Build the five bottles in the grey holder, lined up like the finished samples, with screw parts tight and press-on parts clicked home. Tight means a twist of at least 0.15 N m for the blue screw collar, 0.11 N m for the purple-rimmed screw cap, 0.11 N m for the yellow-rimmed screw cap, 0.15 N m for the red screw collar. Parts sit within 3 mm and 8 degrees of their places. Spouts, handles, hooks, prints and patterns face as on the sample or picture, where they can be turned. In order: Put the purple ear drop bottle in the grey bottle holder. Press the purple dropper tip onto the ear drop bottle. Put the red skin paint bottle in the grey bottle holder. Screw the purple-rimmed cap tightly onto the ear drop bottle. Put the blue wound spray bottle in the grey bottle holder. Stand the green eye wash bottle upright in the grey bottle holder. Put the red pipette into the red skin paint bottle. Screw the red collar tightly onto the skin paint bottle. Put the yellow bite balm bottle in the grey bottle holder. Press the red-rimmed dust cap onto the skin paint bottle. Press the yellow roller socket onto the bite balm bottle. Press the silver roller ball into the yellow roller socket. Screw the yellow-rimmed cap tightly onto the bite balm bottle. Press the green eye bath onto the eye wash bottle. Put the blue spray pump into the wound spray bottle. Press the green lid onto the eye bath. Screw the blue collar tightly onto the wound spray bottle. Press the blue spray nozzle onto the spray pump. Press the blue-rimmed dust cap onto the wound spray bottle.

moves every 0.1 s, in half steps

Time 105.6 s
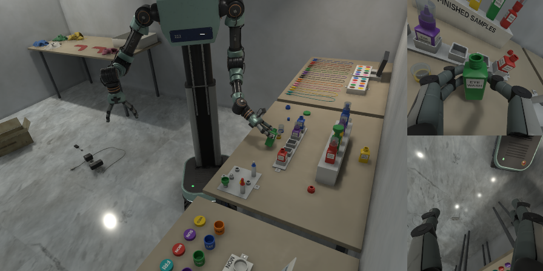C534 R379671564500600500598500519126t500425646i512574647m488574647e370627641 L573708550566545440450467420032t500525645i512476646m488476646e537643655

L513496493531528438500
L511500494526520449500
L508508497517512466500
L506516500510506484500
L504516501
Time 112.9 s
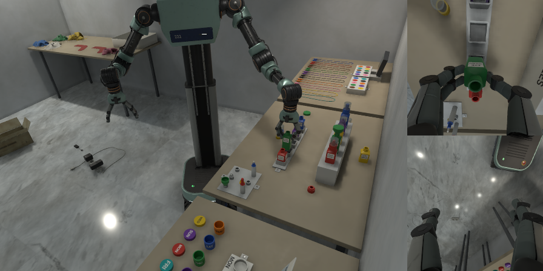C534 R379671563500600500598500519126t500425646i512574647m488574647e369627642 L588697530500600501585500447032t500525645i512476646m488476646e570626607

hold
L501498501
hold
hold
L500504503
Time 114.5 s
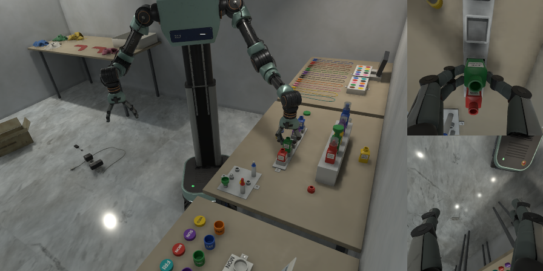C534 R379671564500600500598500519126t500425646i512574647m488574647e369627642 L588706529501600500585499448032t500525645i512476646m488476646e567625603

Lt500489497i500508498m500508498
Lt500501500i500501500m500501500
Lt500502500i500499500m500499500
Lt500502500i500497500m500497500
Lt500503500i500496500m500496500
Lt500505500i500494500m500494500
hold
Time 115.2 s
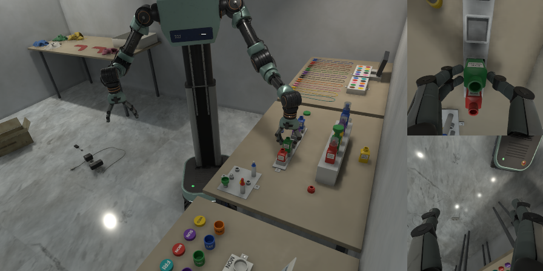C534 R379671564500600500598500519126t500425646i512574647m488574647e369627642 L588706529501600500585499448043t500531645i512470646m488470646e567625603

hold
Lm500498500
Li500499500
hold
Lt500501500
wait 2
L500486503
L500472503
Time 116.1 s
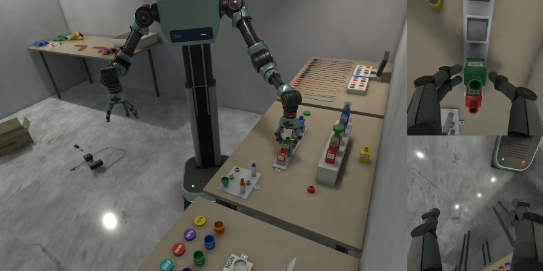C534 R379671564500600500598500519126t500425646i512574647m488574647e369627642 L588704529501600500585499448048t500533645i512468646m488468646e567625603

L500450503
L494436503t500497500i500504500m500504500
L460446497t500489500i500512500m500511500
L424468491m500512500
L404482488t500489500i500510500m500511500
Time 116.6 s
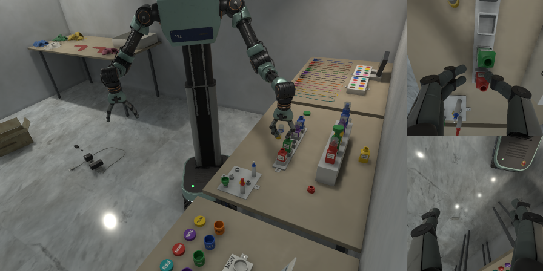C534 R380670564500600500598500519126t500425646i512574647m488574647e369627642 L578693528501600500585499448029t500524645i512478646m488478646e566628606

L400484487t500496499i500503499m500503499
L402488487t500499500i500502500m500502500
L411488490t500497499i500503499m500503499
L426490491t500489497i500509498m500509498
L441492494t500499500i500501500m500500501
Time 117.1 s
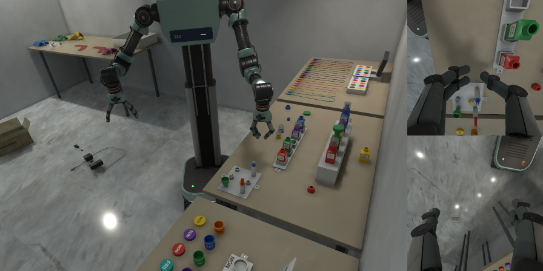C534 R379671564500600500598500519126t500425646i512574647m488574647e369627642 L554690524501600500585499448013t500515643i512485645m488485645e551631604

L462496496t500493498i500505499m500505499
L477498500t500504503i500497502m500497502
L492498500t500503502m500498501
hold
hold
Li500499500
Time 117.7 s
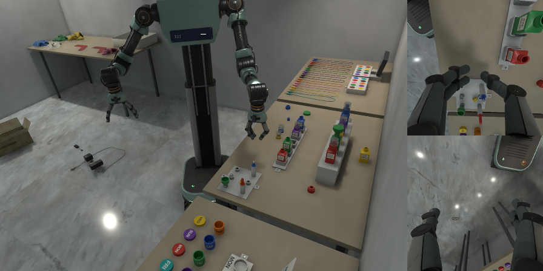C534 R379671564500600500598500519126t500425646i512574647m488574647e369627642 L549690523501600500585499448019t500518645i512483647m488483647e546632603

hold
B506499500
B517497500
L500500500 B530495499
B540493499
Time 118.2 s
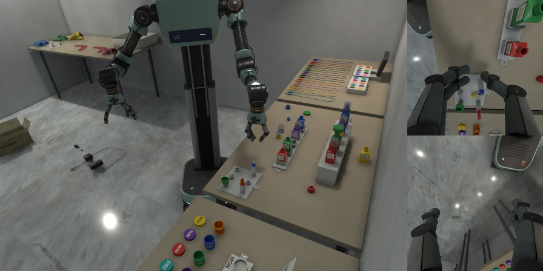C534 R378670557500600499598500519126t500425646i512574647m488574647e368627635 L548689516501600500585499448019t500519645i512482647m488482647e545631596

B549492499
B555491499
B558490499
B557490499
B553491499
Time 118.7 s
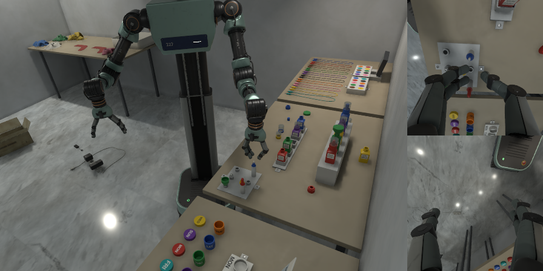C534 R372671528500600500598500519126t500425646i512574647m488574647e363627607 L542690488501600500585499447019t500519645i512482647m488482647e539632568

B546492499
B539493500
B529495500
B517498500
hold
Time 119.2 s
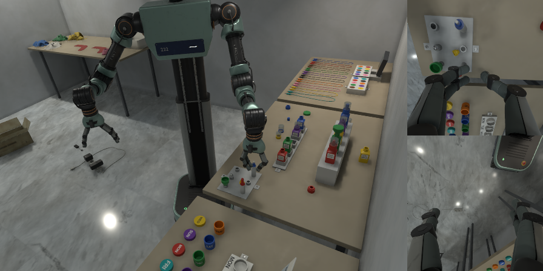C534 R368671510500600500598500519126t500425646i512574647m488574647e358627589 L538690468501600501585499447019t500519645i512482647m488482647e536632549

hold
hold
hold
hold
hold
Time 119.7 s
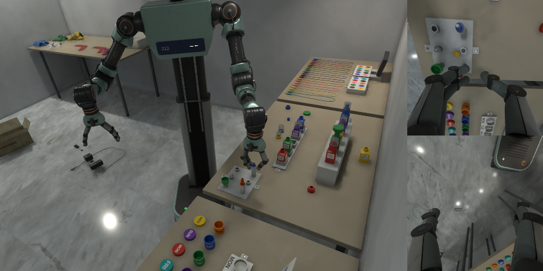C534 R368670511500600500598500519126t500425646i512574647m488574647e359627588 L538690470501600500585499447019t500519645i512482647m488482647e536632549

hold
hold
hold
hold
L496500501499498501500
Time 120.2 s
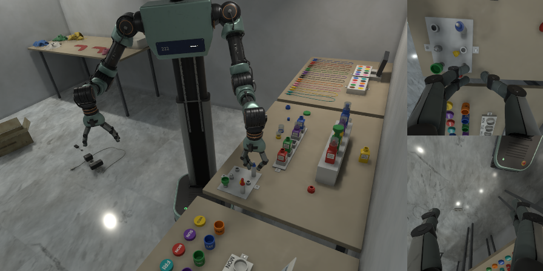C534 R368670511500600500598500519126t500425646i512574647m488574647e359627588 L538690469501600500585499447019t500519645i512482647m488482647e536632549

L489506500500494503500
L480512500501486504500
L476514501501482507500
L473514501500478508500
L472514503500476508500
